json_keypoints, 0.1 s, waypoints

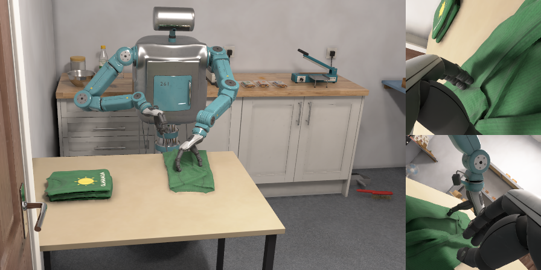R 402 -85 83, 51 24 -83, 75 35 56, 14, tips 15 33 124, 21 61 126, 4 61 125. L 670 -3 17, 33 10 -94, -38 93 -3, 96, tips 16 8 123, 21 -103 124, 4 -106 125. Base. Camera 2483 -382 856, -91 22 -35, 21 98 5
{"right": {"points": [340.6, -113.5, 181.9, 388.9, -91.1, 73.1, 414.3, -79.2, 92.0], "thumb": [15.0, 32.5, 124.2], "index": [21.0, 61.4, 125.6], "middle": [4.3, 61.3, 124.9]}, "left": {"points": [630.1, -14.9, 129.5, 648.0, 50.8, 14.9, 691.6, -56.6, 18.8], "thumb": [15.6, 8.1, 122.6], "index": [21.1, -103.3, 124.2], "middle": [3.9, -106.1, 125.3]}, "base": [0.0, 0.0, 0.000]}

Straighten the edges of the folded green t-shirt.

{"right": {"points": [341.9, -112.9, 181.8, 389.9, -90.7, 72.7, 415.5, -78.7, 91.8], "thumb": [14.7, 32.2, 124.6], "middle": [4.3, 60.5, 124.3]}, "left": {"points": [629.6, -14.5, 129.6, 648.1, 50.0, 15.0, 690.7, -55.4, 19.0], "thumb": [16.0, 6.5, 123.6], "index": [21.1, -96.5, 126.0], "middle": [3.9, -106.0, 125.2]}, "base": [0.1, 0.0, 0.000]}
